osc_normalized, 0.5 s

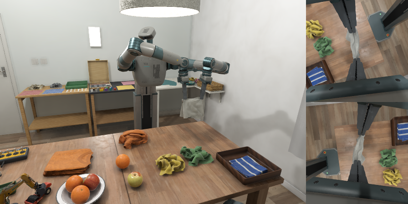R 520 145 305, 3 12 -99, 97 -23 0, 2. L 548 266 303, -3 -12 -99, -97 23 0, 2. Base. Camera 1727 -461 712, -91 27 -32, 28 96 0

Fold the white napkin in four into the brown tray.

[-0.003, -0.003, -0.275, 0.000, 0.000, 0.000, 1.00, -0.001, 0.000, -0.273, 0.000, 0.000, 0.000, 1.00, 0.000, 0.000, 0.000]
